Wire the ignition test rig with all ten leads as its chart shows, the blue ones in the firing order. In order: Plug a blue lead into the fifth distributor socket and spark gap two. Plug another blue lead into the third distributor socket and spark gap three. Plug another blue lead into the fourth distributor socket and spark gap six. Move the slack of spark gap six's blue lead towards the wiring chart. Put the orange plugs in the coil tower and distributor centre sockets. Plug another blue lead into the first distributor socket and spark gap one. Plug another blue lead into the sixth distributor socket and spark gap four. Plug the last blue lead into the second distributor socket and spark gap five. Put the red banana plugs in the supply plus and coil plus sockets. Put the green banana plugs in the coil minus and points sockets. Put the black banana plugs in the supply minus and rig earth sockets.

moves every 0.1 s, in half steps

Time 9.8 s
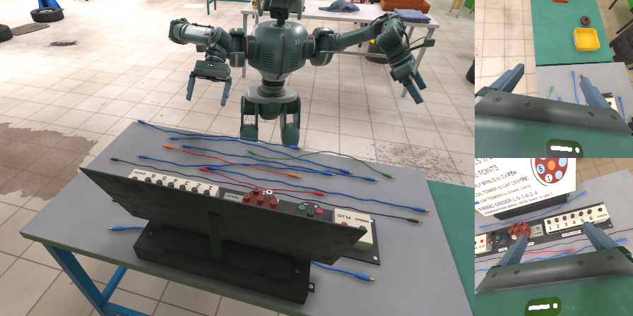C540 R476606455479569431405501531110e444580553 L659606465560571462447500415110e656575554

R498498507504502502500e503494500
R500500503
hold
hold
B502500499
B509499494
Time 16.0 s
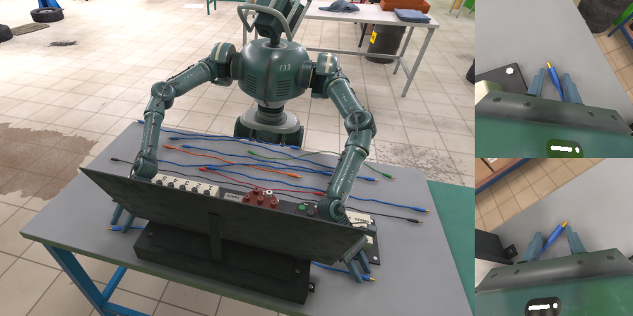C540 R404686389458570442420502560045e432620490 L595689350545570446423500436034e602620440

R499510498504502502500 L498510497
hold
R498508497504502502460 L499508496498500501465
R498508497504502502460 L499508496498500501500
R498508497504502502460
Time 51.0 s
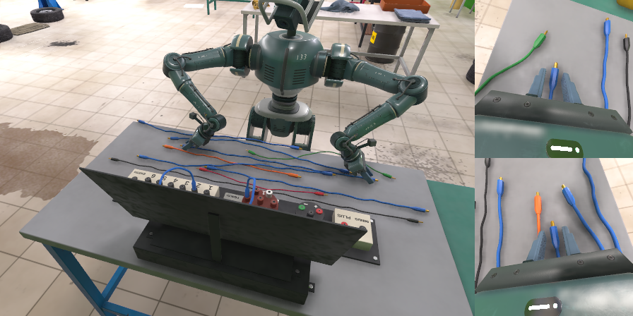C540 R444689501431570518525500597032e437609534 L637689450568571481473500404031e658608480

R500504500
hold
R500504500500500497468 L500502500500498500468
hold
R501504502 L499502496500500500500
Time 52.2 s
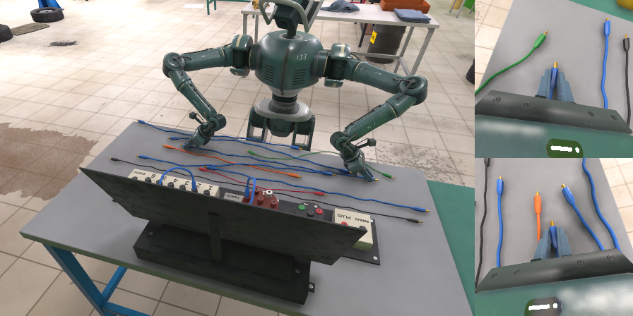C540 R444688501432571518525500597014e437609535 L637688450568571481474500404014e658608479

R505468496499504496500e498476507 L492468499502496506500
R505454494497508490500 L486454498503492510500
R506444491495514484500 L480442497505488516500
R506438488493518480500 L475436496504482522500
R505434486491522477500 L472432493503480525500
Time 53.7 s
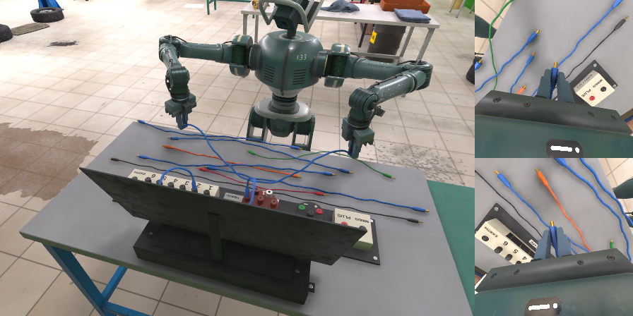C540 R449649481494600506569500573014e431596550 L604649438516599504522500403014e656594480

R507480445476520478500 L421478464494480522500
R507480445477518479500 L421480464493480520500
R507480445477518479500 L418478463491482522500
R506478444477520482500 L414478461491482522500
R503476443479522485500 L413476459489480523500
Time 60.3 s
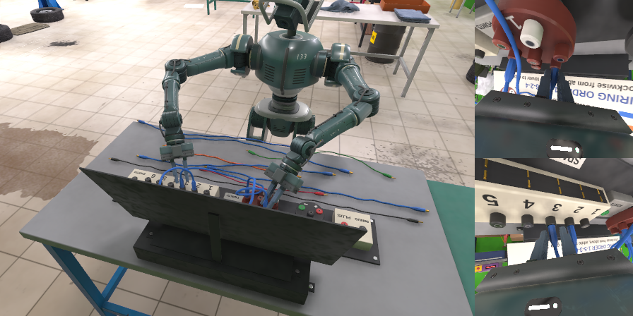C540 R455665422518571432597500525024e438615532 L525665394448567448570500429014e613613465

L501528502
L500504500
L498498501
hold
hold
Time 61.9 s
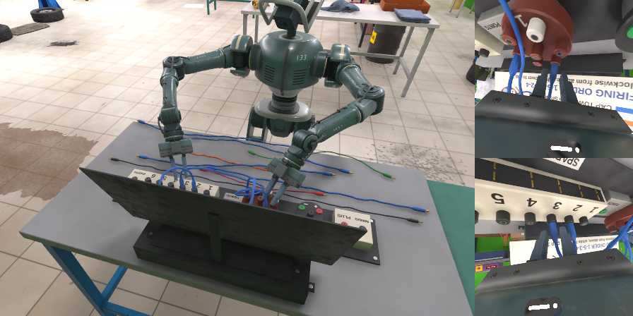C540 R453662425518572433597500525024e436612535 L528660397450571451570500429024e616610465

R485448551501500502500 L537448537500502500500
R482446560504498502508 L542446544502502499508e564454513
R477454567508494501500 L543454545505506494500e555458514
R471468568512490503500 L540468548512510489500
R464486566519486506500 L535488544515512484500
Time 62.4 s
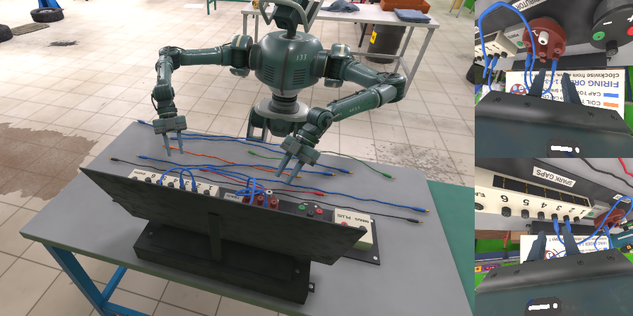C540 R447650442519577439595500530032e430607550 L539649409452576457566500425032e630600468

R460500567526482508500 L532502541517516480500
R457508566528480512500 L531510542518520477500
R457512566528480512500 L528512542518520474500
R455512568528480512500 L530512540518520474500
R452510567528480514500e498490511 L530512540518520474500
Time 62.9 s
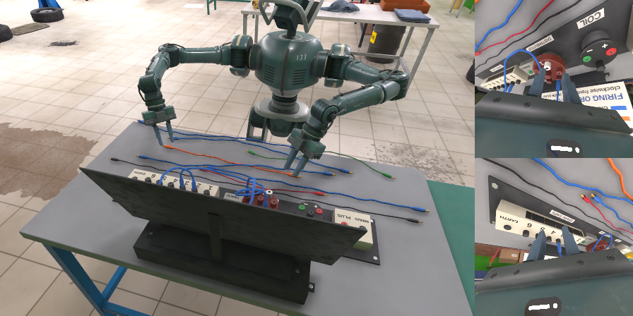C540 R435652461519592465588500547032e428606555 L548652420465591479552500414032e632598469

R454510566526480515500e499486508 L531512539515518474500
R454510566526480515500 L531512539514518472500
R451510568526480518500 L531512539514518472500e486482501
R451510565526480518500 L533512538512518472500e488484501
R457512559524482519500 L533512538512520472500e487490499
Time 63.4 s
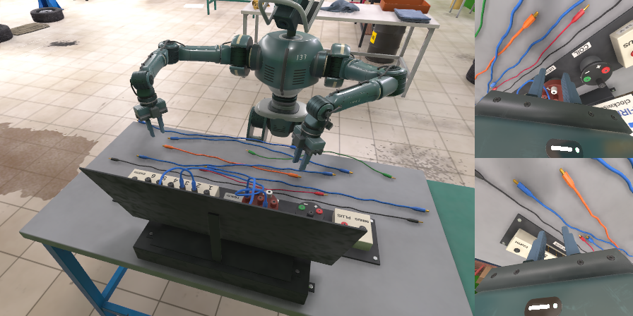C540 R422655479508599491578500563032e428603559 L557655431488599495536500407032e630595469

R461512551523482521500 L534514537510520470500
R467514536523480521500 L534516537510518470500
R475516521523480521500 L532518536508518470500
R485520506521480522500 L533522535508520470500
R491522494519480523500 L535524534506518471500
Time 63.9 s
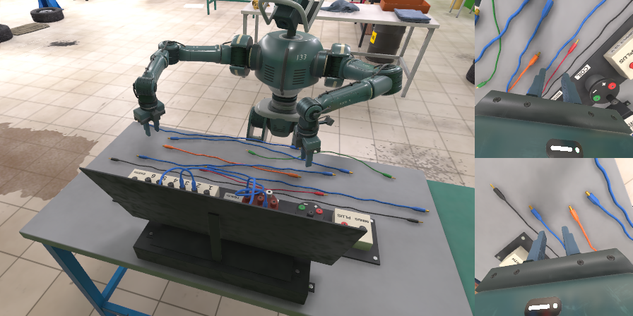C540 R415660486487599511564500577032e428603556 L566660441516599503518500402032e626593469

R493522490518480524500 L533526535505518469500
R493522488518480524500 L532524534505520469500
R492522489518480524500 L532524534503518470500e479496498
R491520487516480525500 L534524532500518470500e477494499
R492520486515480527500 L534522532499518468500
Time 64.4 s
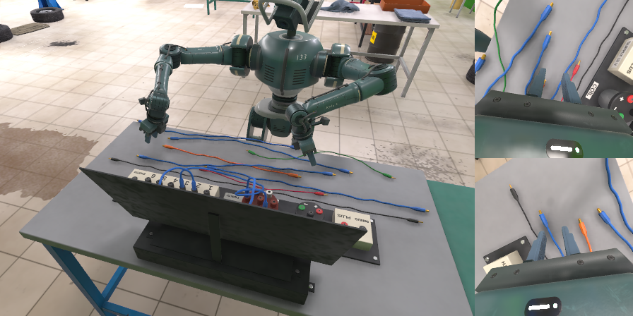C540 R413666483461590522549500587032e432603546 L575666450544590500500500400032e621593468

R492520486513480528500 L534522532499520468500
R492520486513480528500 L532522531498520470500
R492520486510480527500e514498472 L530522530499518471500
R492524489508482524500 L529526526498514474500
R490528490506486518500 L526532518497512480500
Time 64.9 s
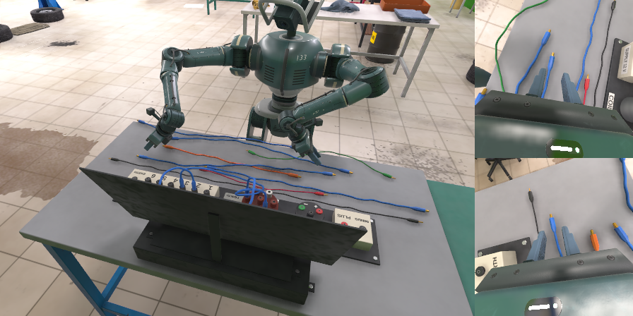C540 R411672479437574521532500595032e435604537 L584673458566575489483500401032e614595467

R491532494504492512500 L519534513498508487500
R492532499503496508500 L515532507498506491500
R493526500501498504500 L510524503
R496518501 L506516501
R498508501 L502508499
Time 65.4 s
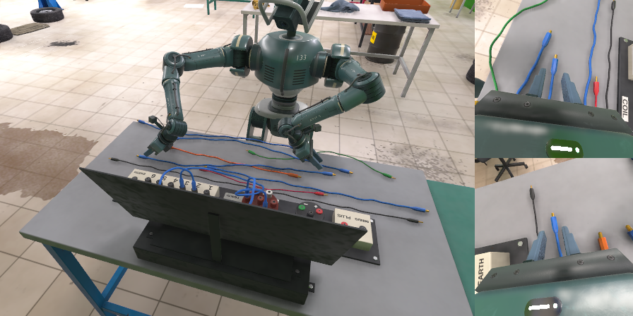C540 R409679479432570521529500596032e437608535 L587679460569571485479500402032e611599466

hold
L500500500
hold
hold
R488506504 L509504498
R476512508 L519510496500498500500
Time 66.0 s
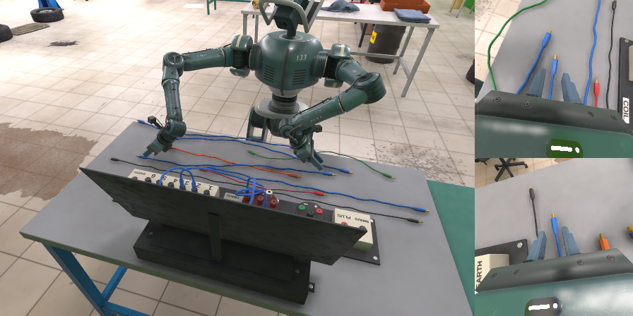C540 R407680480432571521529500596032e436608535 L589680459569571485479500402032e612599466

R464522512 L531516492e517500500
R457528512 L538522492500498500500
R467532509 L534524492500498500500
R484532505e498528504 L524526495e512510499
R496522501 L513526498e506516498
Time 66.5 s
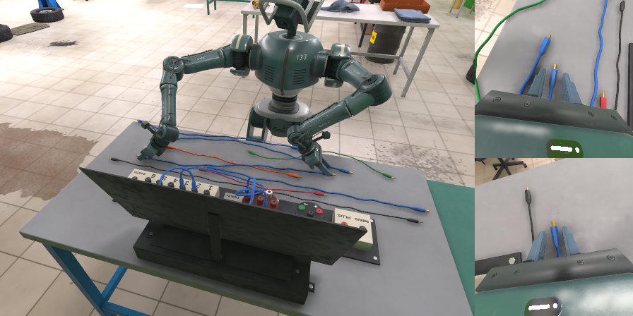C540 R399688482432570521529500596032e435613537 L597687457570571487481500402032e617601466

R498514501 L504522499e499514498
L502514499e499512498
L500508500e497504500
Le497502500
hold
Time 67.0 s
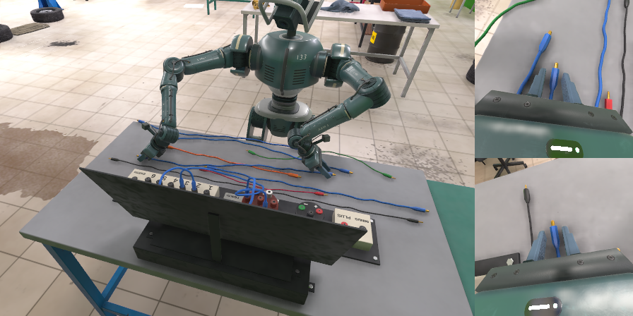C540 R399688482432570521529501596032e435614537 L597689458570570487481500402032e617603466

L499504498
R500504500502500499468 L499504498500500500468
hold
hold
hold
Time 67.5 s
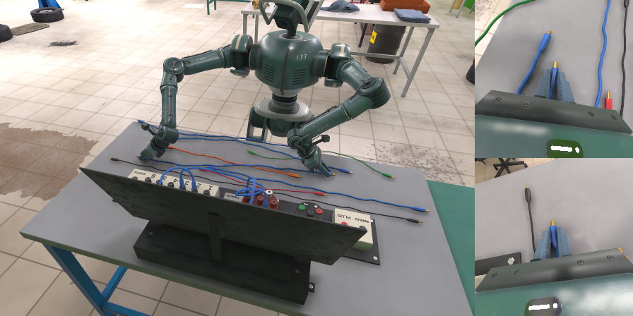C540 R399688481432570520529501596014e436614536 L597689457570570487481500402014e617603466

hold
hold
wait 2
R502496503 L500496500
R502486503500502497500 L497486500500498503500
R504468499498504494500 L493468498500496507500
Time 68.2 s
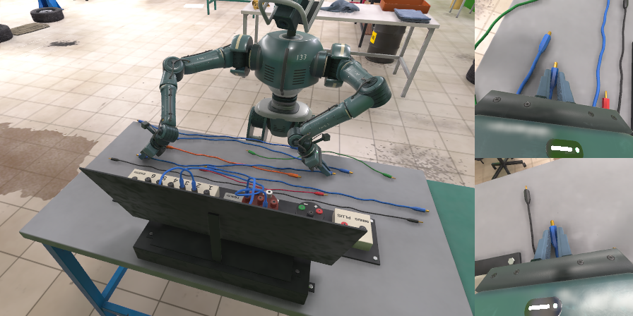C540 R400686482433571521530500595014e435614537 L596687457569571487482500402014e617603466

R508454497496508491500 L489454498503492510500
R508442494494512485500 L485442496502488516500
R508436494492516479500 L481436491503484520500
R507432492492520476500 L480432490502482526500
R508432491489522475500 L478432491501480529500e543462518
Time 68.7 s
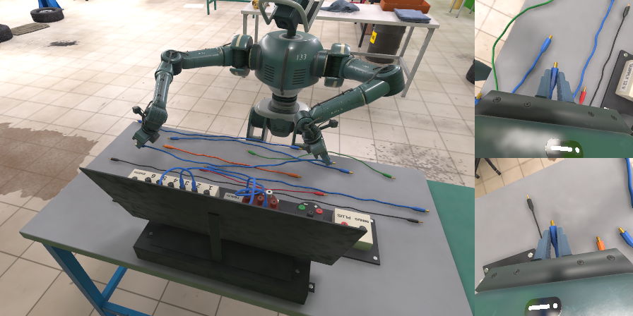C540 R402669480451584524543500590014e434607540 L592670455555584497496499400014e627594469

R510432490487522475500 L477432489501480529500
R507432490487522475500 L475432486500478530500
R509440486485522476500 L471440484498476528500
R511450482485522479500 L465450479497476527500
R512462479486520481500 L458460474497474522500
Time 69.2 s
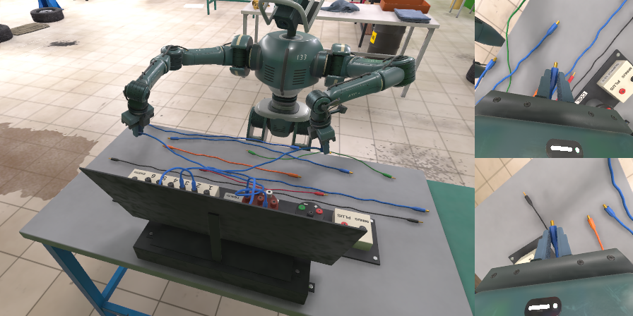C540 R405653476475595519561500579014e434602540 L583654451530595505518500402014e636587473

R512470476487518482500 L452468468495472521500
R513478473487518485500 L448476466494472522500e482496496
R514482472487518485500 L446480463494470522500e479496495
R514482472485518486500 L444480461493470520500e476496495
R514480472485518486500 L446482463491470519500e478496497
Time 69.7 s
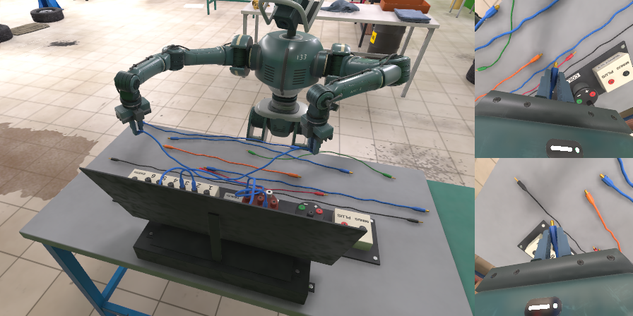C540 R408647469492599508574500567014e437601535 L569647441510599506545501411014e631586472

R513480473485518486500 L446480463489470518500
R513480471483518487500 L445478459487472519500
R515480469481518487500 L444478457487476519500
R514478468481520487500 L440476455486480518500
R514476465479522485500e503490498 L436474453484484519500
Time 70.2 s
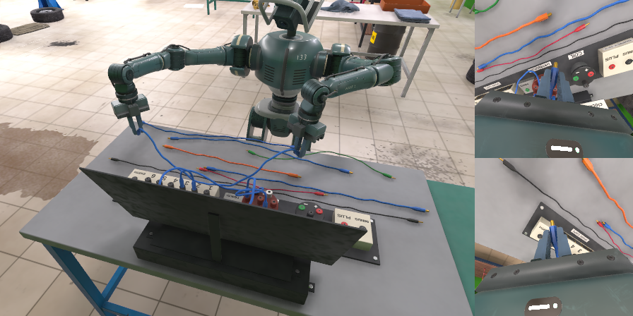C540 R412641461505599491585500553014e438600533 L552641429492599494565500424014e623586470

R514474462478522487500 L432472448483490520500
R516472461476522488500 L431472446481494521500e460496500
R516474461475524489500 L428472446478496521500
R515478459473524490500 L431474446478496521500
R512486459473520490500 L432482448479496523500
